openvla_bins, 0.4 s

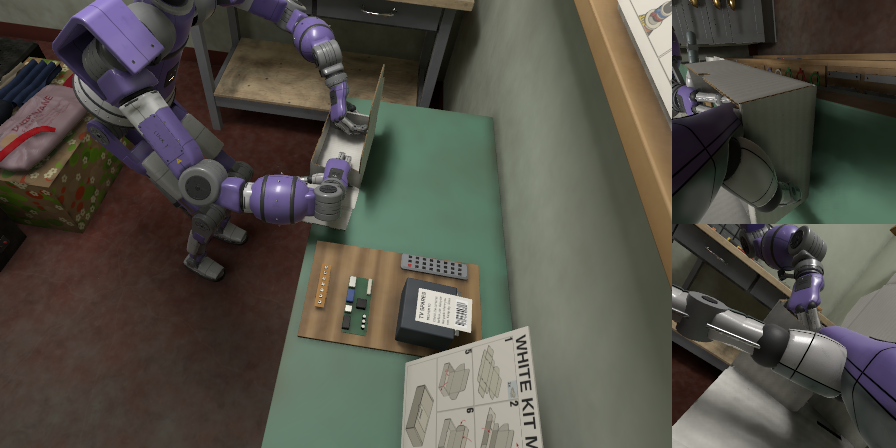R -4 -124 1230, 5 15 99, 19 -97 14, 90, tips 122 2 32, 21 106 124, 4 107 126, -13 107 121. L 72 -289 1300, 76 48 44, 42 -88 23, 8, tips 15 -31 125, 21 -56 124, 5 -53 125, -12 -51 121. Base. Camera 1674, 5 -58 -81

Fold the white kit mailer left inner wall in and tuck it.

128 128 128 128 128 128 233 128 128 128 128 128 128 128 128 128 128 128 128 129 123 121 128 128 128 0 128 128 128 128 128 128 128 128 128 128 128 128 128 128 128
